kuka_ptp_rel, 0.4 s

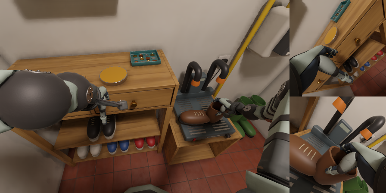R joints 122 39 -34 87 -48 11 -29, 512 -489 180, 24 15 -96, 97 -10 22, 61, tips 14 2 105, 17 75 106, 4 77 105, -11 79 102. L joints 153 25 72 129 70 -14 13, 398 80 436, 0 0 -100, -100 0 0, 81, tips 13 10 103, 18 -89 104, 3 -89 105, -11 -90 102. Torso joints 483. Camera 132 -13 766, 67 -10 -73, -15 -99 0

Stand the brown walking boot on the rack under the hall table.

R: PTP_REL {A1 2.09, A2 -0.70, A3 -1.33, A4 1.36, A5 0.10, A6 -0.33, A7 0.25}
R: GRIP(46.5)
R: SET_thumb({thumb_x -0.5, thumb_y 1.7, thumb_z -1.7})
L: PTP_REL {A1 0.06, A2 0.11, A3 0.02, A4 0.12, A5 0.01, A6 -0.01, A7 0.04}
